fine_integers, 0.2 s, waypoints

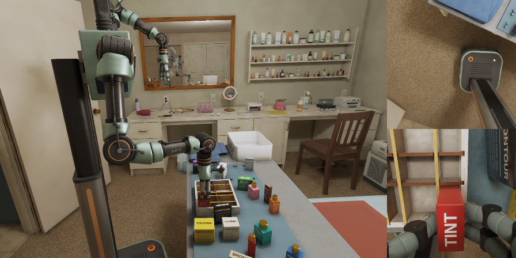R 342 -327 101, -3 -1 -100, -31 -95 2, 20, tips 0 -20 145, 12 18 146, -12 17 147. L 375 322 542, 0 0 -100, 0 -100 0, 126, tips 0 75 145, 12 -74 147, -12 -74 147. Base. Camera 35 -1016 633, 35 89 -30, 93 -37 -3
34234,-32697,10149,30882,-4933,-382,2026,0,-1984,14494,1151,1812,14607,-1151,1691,14666,37452,32244,54163,31401,-2,-33,12610,0,7515,14544,1152,-7408,14653,-1152,-7408,14653,0,0,0

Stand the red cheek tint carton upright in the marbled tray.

34307,-32751,8450,30880,-4925,-359,598,0,-1947,14503,1151,1812,14607,-1152,1641,14666,37438,32171,54186,31403,-2,-17,12610,0,7516,14543,1151,-7410,14652,-1151,-7410,14652,5,-10,-2
